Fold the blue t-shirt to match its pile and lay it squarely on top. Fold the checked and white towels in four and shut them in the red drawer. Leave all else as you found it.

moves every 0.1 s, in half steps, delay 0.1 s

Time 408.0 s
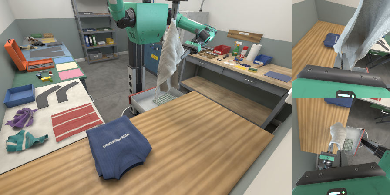C535 R545519467500600500415500553003e453456470 L563571460429550450442499582003e645552569

hold
hold
hold
hold
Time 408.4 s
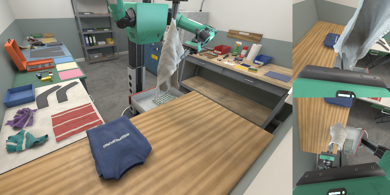C535 R545519467500600500415500553003e453456470 L563571460429550450442499582003e645552569

hold
hold
hold
hold
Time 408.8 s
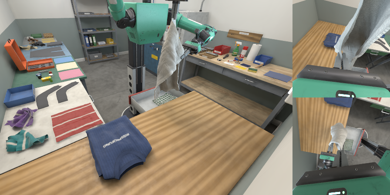C535 R545519467500600500415500553003e453456470 L563571460429550450442499582003e645552569

hold
hold
hold
hold
